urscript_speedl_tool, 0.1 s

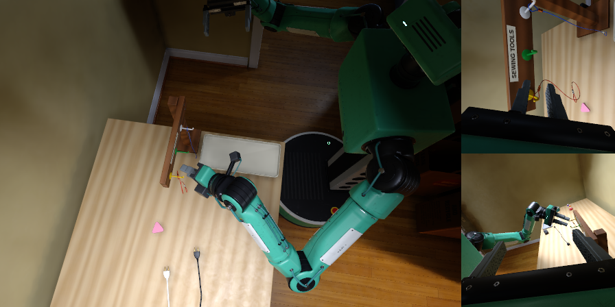R -9 698 619, -2 7 -100, -98 21 4, 110. L -125 873 241, -72 53 44, 46 85 -28, 26. Camera 1222, 0 95 32, 100 0 0

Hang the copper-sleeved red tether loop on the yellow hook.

speedl(in_tool([0.000, 0.000, 0.000, 0.00, 0.00, 0.00]), a=5) # right
rq_move(0) # right
speedl(in_tool([0.035, 0.021, -0.187, 0.00, 0.00, 0.00]), a=5) # left
rq_move(194) # left
